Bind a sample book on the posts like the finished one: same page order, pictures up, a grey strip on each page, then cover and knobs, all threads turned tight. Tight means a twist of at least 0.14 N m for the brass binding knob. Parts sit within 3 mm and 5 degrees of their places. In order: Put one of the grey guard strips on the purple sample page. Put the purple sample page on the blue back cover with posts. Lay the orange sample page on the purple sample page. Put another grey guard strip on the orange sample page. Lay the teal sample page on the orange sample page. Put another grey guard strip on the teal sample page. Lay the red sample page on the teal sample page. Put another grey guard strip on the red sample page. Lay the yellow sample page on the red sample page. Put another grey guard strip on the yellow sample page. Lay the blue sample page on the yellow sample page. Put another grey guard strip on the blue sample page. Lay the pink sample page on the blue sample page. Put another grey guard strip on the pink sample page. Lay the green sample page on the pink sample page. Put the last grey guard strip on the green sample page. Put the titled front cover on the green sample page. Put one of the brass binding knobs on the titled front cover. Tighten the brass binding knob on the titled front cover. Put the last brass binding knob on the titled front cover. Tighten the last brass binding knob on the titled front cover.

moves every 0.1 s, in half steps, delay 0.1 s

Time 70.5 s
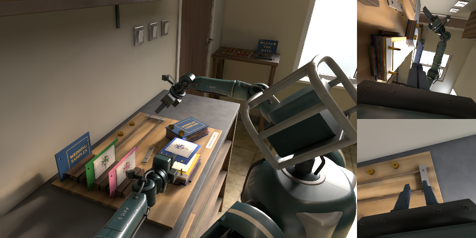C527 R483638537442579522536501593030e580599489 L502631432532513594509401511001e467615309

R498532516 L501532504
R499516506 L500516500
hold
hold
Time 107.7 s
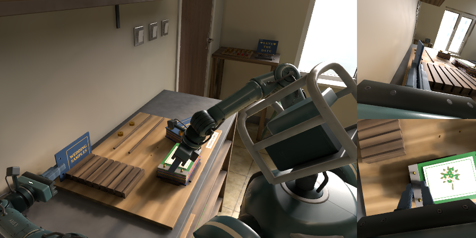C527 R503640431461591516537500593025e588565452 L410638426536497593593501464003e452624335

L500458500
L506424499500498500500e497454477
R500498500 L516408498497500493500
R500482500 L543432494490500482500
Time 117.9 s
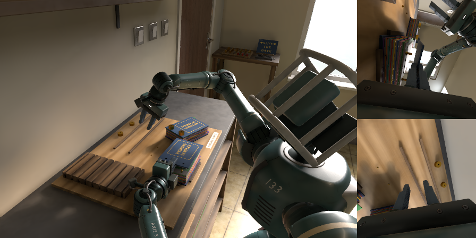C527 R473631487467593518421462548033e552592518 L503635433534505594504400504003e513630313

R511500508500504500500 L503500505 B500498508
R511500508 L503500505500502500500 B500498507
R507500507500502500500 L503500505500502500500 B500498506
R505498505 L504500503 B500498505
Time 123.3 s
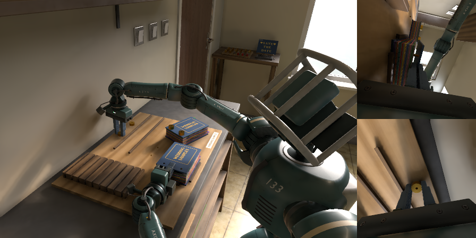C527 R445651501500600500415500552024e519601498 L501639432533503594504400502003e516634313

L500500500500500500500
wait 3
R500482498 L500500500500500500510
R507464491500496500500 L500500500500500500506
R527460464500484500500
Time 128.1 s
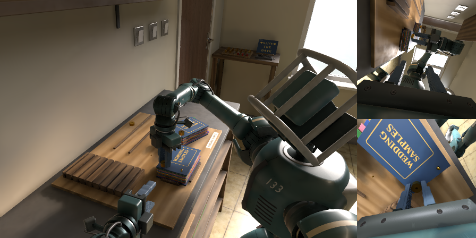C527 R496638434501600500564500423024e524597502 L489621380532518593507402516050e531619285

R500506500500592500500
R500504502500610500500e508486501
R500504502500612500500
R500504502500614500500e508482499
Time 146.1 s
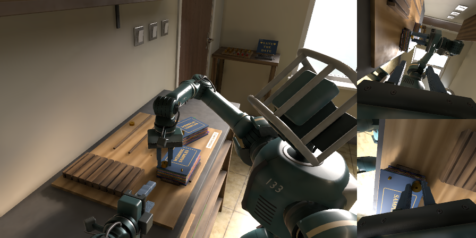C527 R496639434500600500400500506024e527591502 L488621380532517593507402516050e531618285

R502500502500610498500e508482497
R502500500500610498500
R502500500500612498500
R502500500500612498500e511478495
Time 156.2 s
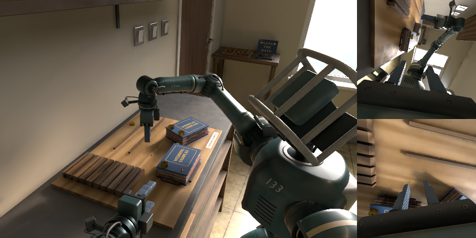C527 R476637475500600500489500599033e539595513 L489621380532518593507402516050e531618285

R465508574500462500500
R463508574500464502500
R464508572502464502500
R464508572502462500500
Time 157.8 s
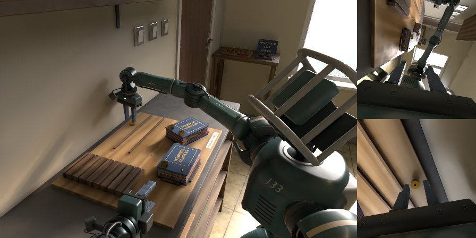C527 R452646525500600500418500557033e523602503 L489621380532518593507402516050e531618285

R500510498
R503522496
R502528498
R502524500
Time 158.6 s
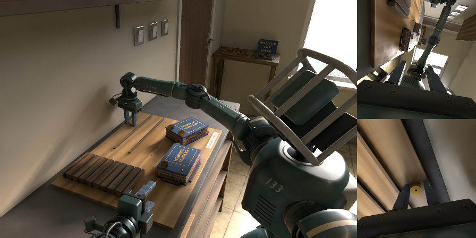C527 R452652525500600500418500557033e524604505 L489621380532518593507402516050e531618285

hold
R500500500500500500500
hold
hold
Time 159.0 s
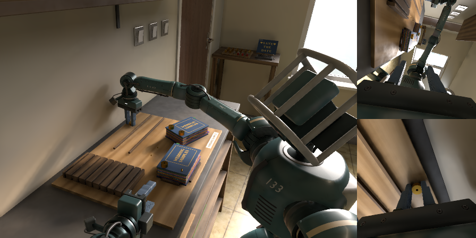C527 R452652525500600500417500556022e524604505 L489621380532518593507402516050e531618285

R500502500500500500494
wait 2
R501482496
R506464489500496500500
R521462465500486500500
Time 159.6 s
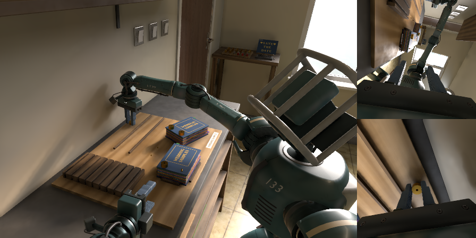C527 R453649524500600500417500556022e524604505 L488621380532518593507402516050e531618285

R539472441500476500500
R549480424500470500500
R555482411498468500500
R558484407498466498500e543494526
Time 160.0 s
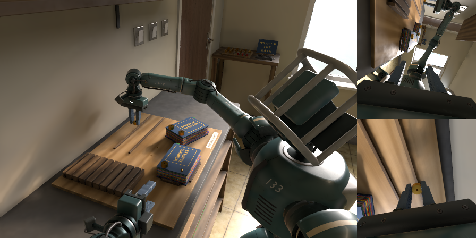C527 R461643510500600500408499540022e533601512 L489621380532518593507402516050e531618285

R558484407500464498500
R558484407498464498500
R558486407498464498500
R558486405498464498500
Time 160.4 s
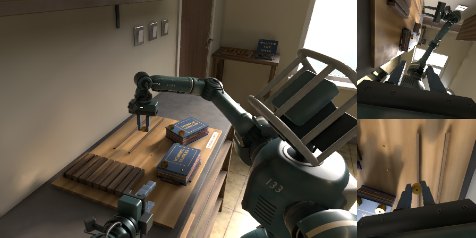C527 R475639488500600500401500511022e541600517 L488621380532518593507402516050e531618285

R558484405498464500500
R558484405498464500500e501482494
R558484407500464498500
R558484405500464498500
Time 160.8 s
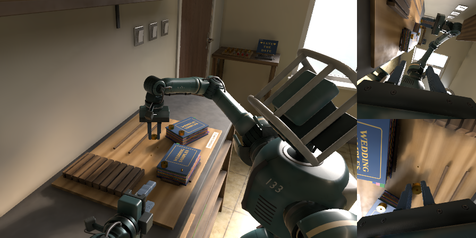C527 R487636468500600500401500484022e541597516 L489621380532518593507402516050e531618285

R558486405498464498500
R558486407498464498500
R558486405498464498500e476464468
R558484407498464500500
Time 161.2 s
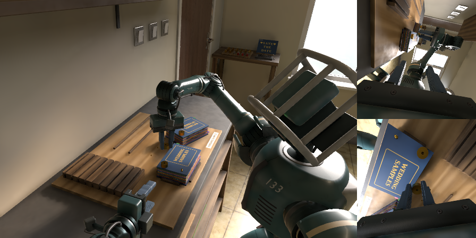C527 R500633447500600500409500458022e537591510 L488621380532518593507402516050e531618285

R558484407498464500500
R548488420498470498500
R535492442500478498500
R519494466500462500500e487488478
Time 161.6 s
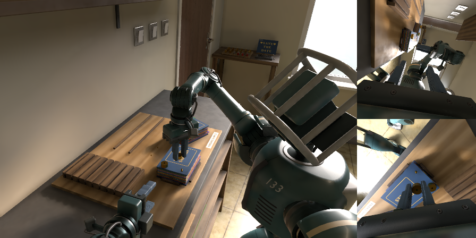C527 R510630431500600501421501439022e531584501 L488621380532518593507402516050e531618285

R508496487498430500500e489506492
R501498496498412500500e488516500
R498500500500408500500
R500500500500406500500
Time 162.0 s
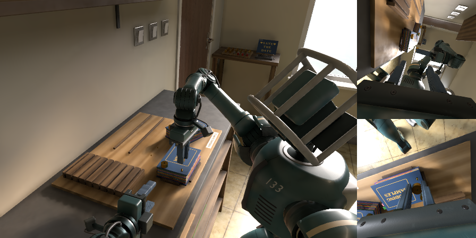C527 R511629429500600500461500408022e529586500 L488621380532518593507402516050e531618285

R500500500500406500500e490516501
R500500500500406500500
R500500500500406500500
R500500500500404500500e488518498
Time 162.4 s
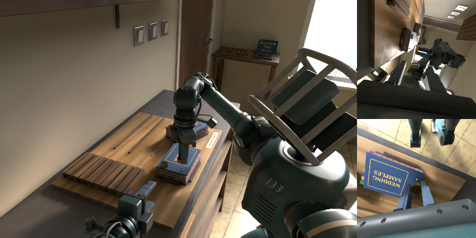C527 R511629429500600500531500405022e526590500 L489621380532518593507402516050e531618285

R500500500500406500500
R500500500500430500500
R500502500500468500500
R500500500
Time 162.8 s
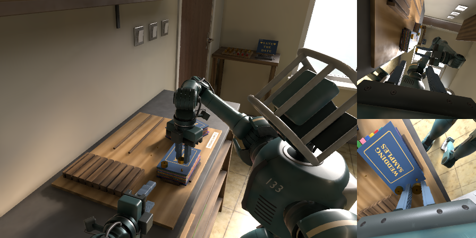C527 R511629429501600500578499438022e523594500 L488621380532518593507402516050e531618285

hold
R500500500500500500500
R502510500
R504524503
R504530503e503508508
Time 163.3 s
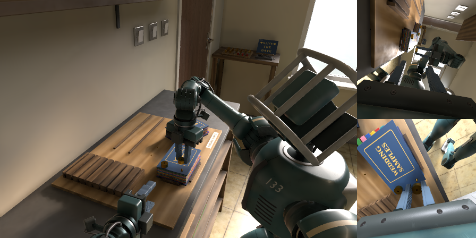C527 R511631429501600500579500438022e523595500 L489621380532518593507402516050e531618285

R502528502e503506507
R502522500
R502518502
R500514500
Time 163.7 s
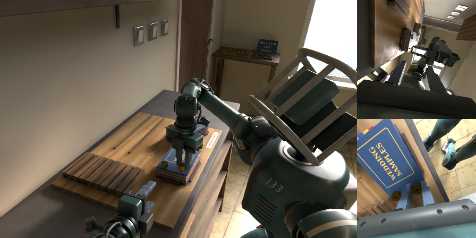C527 R511637430501600500579500438022e524597502 L488621380532518593507402516050e531618285

R500508500
R500504500
hold
hold
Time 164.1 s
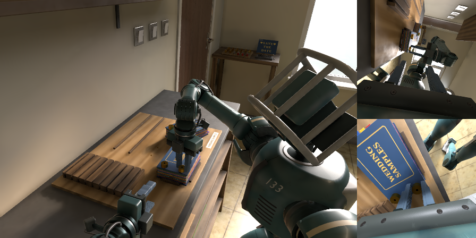C527 R511638430500600500579500438022e523597502 L489621380532518593507402516050e531618285

R500502500500546500500
R502502498500592500500e510482501
R500502498500610500500
R500502500500612500500
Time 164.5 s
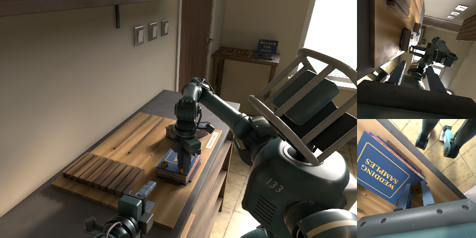C527 R512638429500600500546500411022e524596502 L489621380532518593507402516050e531618285

R498502500500614500500e510478499
R498502502500608498500
R497502504500582498500
R499502506502554500500
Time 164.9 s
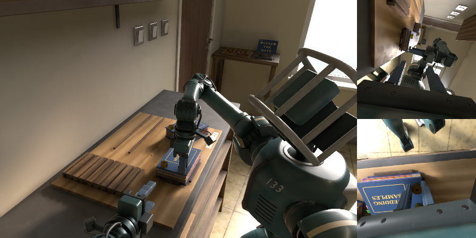C527 R512638428501600499463499407022e526591501 L489621380532517593507402516050e531618285

R499502506502542500500
R499502506502538500500e508488499
R499502508502538500500
R499502508502542498500
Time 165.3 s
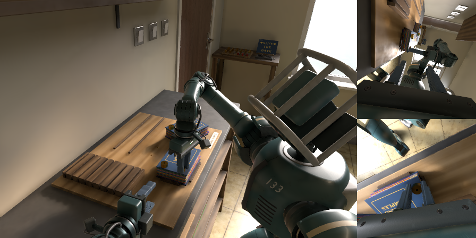C527 R511638427500600499438499422022e527589501 L489621380532517593507402516050e531618285

R499502508502568498500
R499502508504592499500e510480497
R499502510504580499500e510480497
R501502510504554499500e508486499
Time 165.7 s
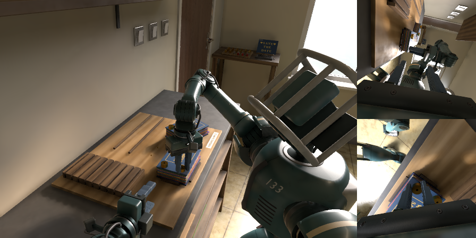C527 R511638427500600499408500460022e528587501 L488621379532517593507402516050e531618285

R501502510504540499500
R501502510504538499500
R503502510504538499500
R502502512504542499500
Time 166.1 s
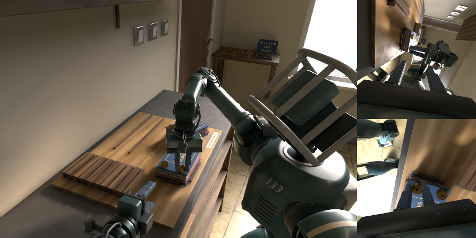C527 R510638427500600498400500494022e530584500 L488621380532517593507402516050e531618285

R502502512505568497500
R502504512505592497500e513478496
R502504512505578497500e513478496
R505504511505554497500e508486497
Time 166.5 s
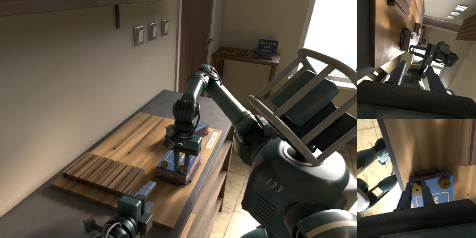C527 R510638427500600498411500546022e532581500 L488621379532517593507402516050e531618285

R505504511505540497500
R505504511505538497500
R507502511503538496500
R507502511503542496500
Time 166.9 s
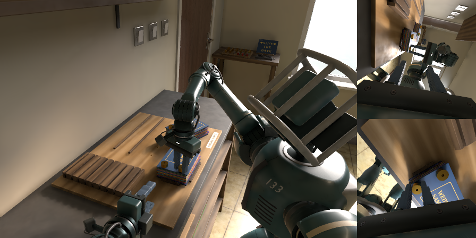C527 R510638427500600499426501568022e533579499 L488621380532517593506402516050e531618285

R507504511503568496500e514482498
R506504513503596496500
R506504513503608496500
R507504511503610496500e520472491
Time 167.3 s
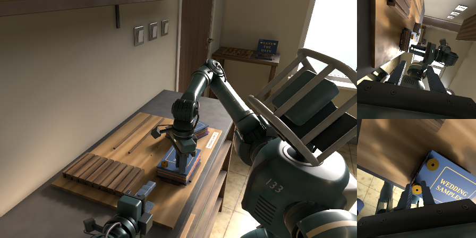C527 R509638428499600498475501597022e535576499 L488621380532517593507402516050e531618285

R508504511503612496500e520474491
R509502509503612496500e510488497
R509502509503612496500e502500500
R509502507501612496500e504500501
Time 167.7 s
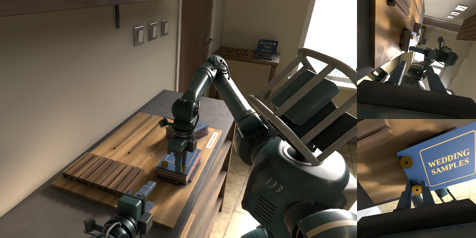C527 R510638429499600499564501577022e539572497 L488621380532517593506402516050e531618285

R509502505501612496500e502502502
R507502505500604498500e504496499
R506502503500564498500e505494497
R504500503500524498500
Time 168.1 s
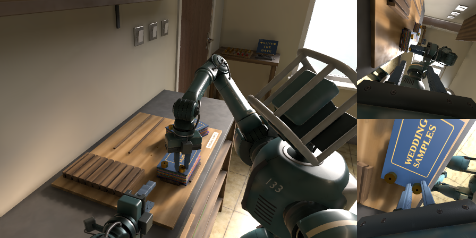C527 R510638429500600499598500519022e540571497 L489621380532517593507402516050e531618285

hold
hold
R504502503502452498510
R504502501502406498500
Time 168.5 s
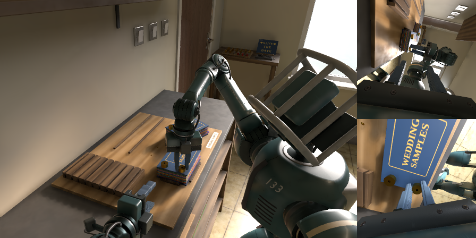C527 R510638430500600500598500521024e540571497 L488621380532517593507402516050e531618285

R500500500500390498500
R500500498498390500500e482526510
R502500498500388500500
R504500501500388500500
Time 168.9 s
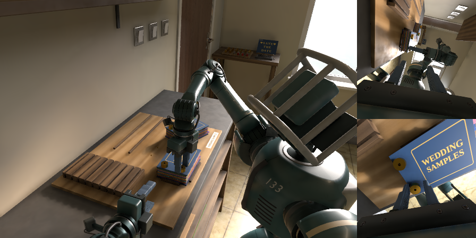C527 R510639429500600500542500591033e535578500 L488621380532518593507402516050e531618285

R502500502500388498500
R504500503500388500500e487522504
R502500500500388500500
R502500500500388500500
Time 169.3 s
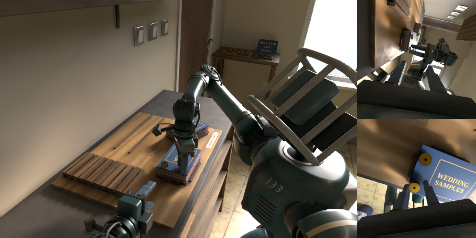C527 R511638429500600500470500595032e532582501 L488621380532518593507402516050e531618285

R500500500500388500500e488520502
R500500500500388500500
R500500500500390500500
R500502498500390500500e488520500
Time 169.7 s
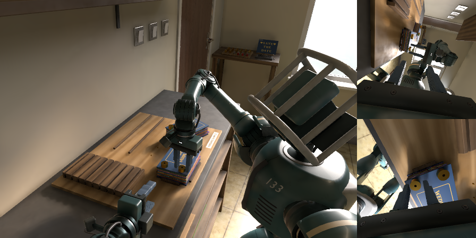C527 R511638430501600500409501541032e529587502 L489621380532518593507402516050e531618285

R500500498500388500500
R500500498500388500500e490516501
R500500500498390500500
R500500500498390500500
